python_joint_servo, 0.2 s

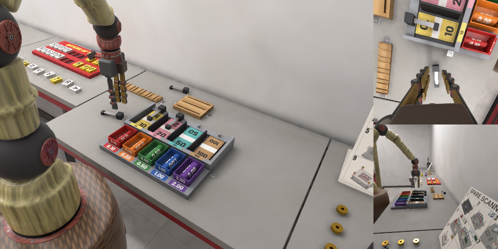R joints -51 1 35 102 -1 41 100, 337 373 70, 1 0 -100, -75 -66 -1, 36. Torso joints 191. Base. Camera 93 -507 630, 43 68 -60, 86 -51 4
arm.servo_j([-0.885, 0.024, 0.610, 1.786, -0.013, 0.710, 1.745])
arm.gripper.move(0.036)
torso.move(0.191)
base.move(0.000, 0.000, 0.000)

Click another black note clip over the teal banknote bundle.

arm.servo_j([-0.883, 0.025, 0.613, 1.786, -0.004, 0.704, 1.734])
